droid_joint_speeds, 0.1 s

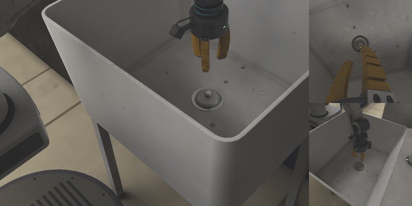R joints 16 62 70 47 -16, 577 -151 694, 2 -1 -100, 0 -100 1, 43. Torso joints 363. Camera 14 -629 1344, 42 53 -73, 72 -69 -9

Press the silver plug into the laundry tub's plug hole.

[0.00, -0.12, -0.02, 0.14, 0.00, 0.59, 0.000]
